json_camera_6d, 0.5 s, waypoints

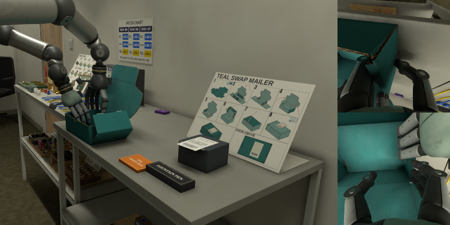R -304 -19 1246, -9 97 22, -64 -23 73, 79, tips 0 -49 145, 23 45 147, 0 47 147, -23 49 149. L -376 43 1272, 38 90 22, -57 4 82, 3, tips 0 9 141, 23 -12 145, 0 -12 146, -23 -13 145. Base. Camera 367, 4 -97 -22
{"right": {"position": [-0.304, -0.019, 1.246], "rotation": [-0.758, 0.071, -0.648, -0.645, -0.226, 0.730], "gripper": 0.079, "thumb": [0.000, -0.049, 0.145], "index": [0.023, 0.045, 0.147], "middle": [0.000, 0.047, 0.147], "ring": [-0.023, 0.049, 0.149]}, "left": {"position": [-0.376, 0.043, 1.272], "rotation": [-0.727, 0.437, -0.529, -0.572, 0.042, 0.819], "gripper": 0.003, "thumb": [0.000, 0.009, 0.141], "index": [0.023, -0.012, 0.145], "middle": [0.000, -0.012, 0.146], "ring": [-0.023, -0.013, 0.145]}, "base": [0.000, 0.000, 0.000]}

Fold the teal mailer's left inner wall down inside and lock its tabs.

{"right": {"position": [-0.299, 0.009, 1.243], "rotation": [-0.758, 0.067, -0.649, -0.647, -0.201, 0.736], "gripper": 0.066, "thumb": [0.000, -0.050, 0.145], "index": [0.023, 0.046, 0.147], "middle": [0.000, 0.043, 0.147], "ring": [-0.023, 0.041, 0.146]}, "left": {"position": [-0.377, 0.047, 1.275], "rotation": [-0.727, 0.442, -0.525, -0.572, 0.034, 0.820], "gripper": 0.001, "thumb": [0.000, -0.011, 0.130], "index": [0.023, 0.003, 0.140], "middle": [0.000, 0.000, 0.141], "ring": [-0.023, -0.001, 0.140]}, "base": [0.000, 0.000, -0.001]}
